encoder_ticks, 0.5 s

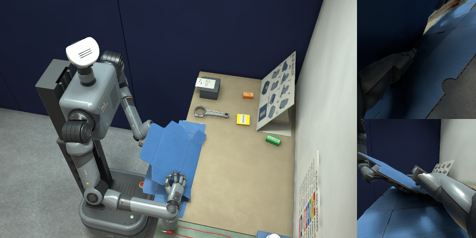R joints 10 26 -5 78 108 -92 -56, 433 -145 840, -43 69 -58, 44 73 53, 0, tips 58 90 67, 29 104 124, 6 107 124, -18 107 120. L joints -13 29 -54 109 -34 -40 56, 389 31 767, 23 -8 -97, -91 34 -24, 28, tips 58 -103 74, 33 -142 97, 6 -153 102, -22 -144 97. Torso joints 706. Base. Camera 709 -998 2406, -16 62 -77, 97 23 -2
2160,2345,1986,2932,3282,1002,1412,0,58,90,67,29,104,124,6,107,124,-18,107,120,1904,2377,1434,3291,1658,1589,2681,28,58,-103,74,33,-142,97,6,-153,102,-22,-144,97,706,0,0,2048

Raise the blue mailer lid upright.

2162,2356,2004,2936,3334,1051,1751,0,58,90,67,29,105,123,6,109,125,-18,107,121,1927,2380,1422,3287,1723,1548,2654,13,58,-103,74,33,-145,91,6,-129,122,-22,-144,97,705,0,0,2048
